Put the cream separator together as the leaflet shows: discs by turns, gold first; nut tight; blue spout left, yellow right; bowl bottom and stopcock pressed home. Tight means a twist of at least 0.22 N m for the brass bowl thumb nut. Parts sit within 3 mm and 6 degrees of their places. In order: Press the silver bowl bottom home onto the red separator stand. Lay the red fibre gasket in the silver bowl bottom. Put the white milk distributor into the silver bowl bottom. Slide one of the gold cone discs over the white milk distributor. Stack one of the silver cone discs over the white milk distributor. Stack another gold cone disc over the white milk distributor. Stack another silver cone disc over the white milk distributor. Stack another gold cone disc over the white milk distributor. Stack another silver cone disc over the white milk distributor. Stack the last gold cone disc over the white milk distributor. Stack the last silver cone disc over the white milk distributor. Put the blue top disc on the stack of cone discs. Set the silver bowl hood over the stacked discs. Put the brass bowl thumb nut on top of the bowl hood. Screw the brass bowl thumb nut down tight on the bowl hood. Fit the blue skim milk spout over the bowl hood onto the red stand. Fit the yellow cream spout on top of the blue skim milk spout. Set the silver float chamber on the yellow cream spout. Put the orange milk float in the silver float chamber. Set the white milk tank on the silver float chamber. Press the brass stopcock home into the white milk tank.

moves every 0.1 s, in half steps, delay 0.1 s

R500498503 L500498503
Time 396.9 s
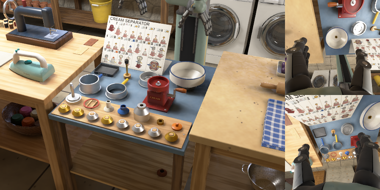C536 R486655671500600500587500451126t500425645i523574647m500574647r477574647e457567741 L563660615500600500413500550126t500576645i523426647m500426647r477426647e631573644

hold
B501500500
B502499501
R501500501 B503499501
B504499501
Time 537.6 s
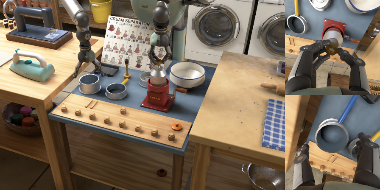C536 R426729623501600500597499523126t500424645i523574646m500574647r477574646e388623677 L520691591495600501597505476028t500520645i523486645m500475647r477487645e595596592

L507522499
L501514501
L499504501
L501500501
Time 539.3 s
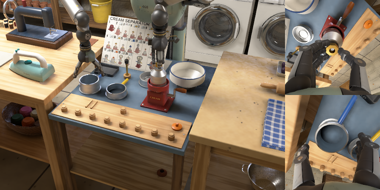C536 R426729623501600500597499523126t500424645i523574646m500574647r477574646e388624677 L519695591500600500487500401029t500523645i523485645m500477646r477485645e587591594

L503500503500604500500i500499501m500509498
L503500503500604500500e491486508
L503500503499604501500
L504500502499602501500e491486508
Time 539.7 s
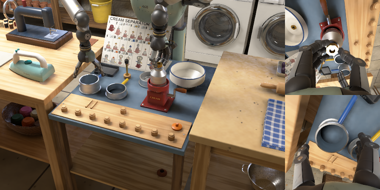C536 R426729623501600500597499523126t500424645i523574646m500574647r477574646e388624677 L519695591500600500420500439029t500523645i523484646m500477646r477485645e586587596

L503500500500604500500e494498500
L503500500500606500500e497508494
L503500500500606500500
L503500500499606501500
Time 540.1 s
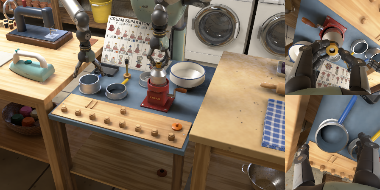C536 R426729623501600500597499523126t500424645i523574646m500574647r477574646e388623677 L519695591500600500401500513029t500523645i523483646m500477646r477485645e586587596

L503500500499606501500e497502500
L503500500500604500500e500508494
L503500500500604500500
L503500500500604500500
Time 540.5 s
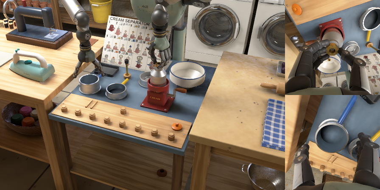C536 R426729623501600500597499523126t500424645i523574646m500574647r477574646e389623677 L519695591500600500440500580029t500523645i523483646m500477646r477485645e586587596

L501500501499596501500
L500500500499560501500
L501500499500522500500
L501500499500504500500
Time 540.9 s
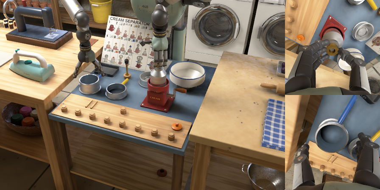C536 R426729623501600500597499523126t500424645i523574646m500574647r477574646e389623677 L519695591499600500492500600029t500523645i523483646m500477647r477485645e585585597

hold
L501498501
hold
hold
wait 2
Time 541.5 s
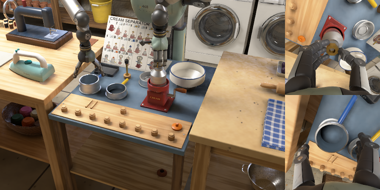C536 R426729623501600500597499523126t500424645i523574646m500574647r477574646e389623677 L519695591500600500492500600029t500523645i523483646m500477647r477485645e585585597

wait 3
L501498501500502500500t500493498
L501500501500510500500t500497499m500504499
L501500499500518500500t500501500m500501500
L501500499500522500500i500499500m500499500r500499500
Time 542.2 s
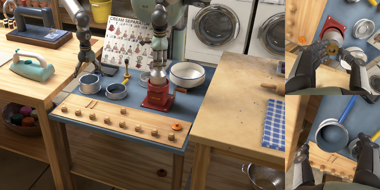C536 R426729623501600500597499523126t500424645i523574646m500574647r477574646e388623677 L519695591500600500497500600030t500524645i523483646m500477647r477485645e585585597

L501500501500514500500
L501500501500468500500t500500499i500498500m500498500r500498500
L501500501500418500500t500501500i500497500m500498500r500497500
L503500500500396500500t500505500i500493500m500495500r500493500e505516490
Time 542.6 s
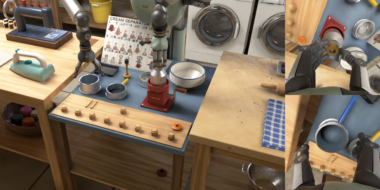C536 R426729623501600500597499523126t500424645i523574646m500574647r477574646e388623677 L519695591500600500476500597033t500526645i523482646m500475647r477483645e585587596

L503500500500390500500t500507500i500491501m500495500r500490501
L501498501500388500500t500506499i500492501r500491501
L503498503500390500500t500502500m500499500r500494501e505514490
L503500503500392500500t500499500m500501500
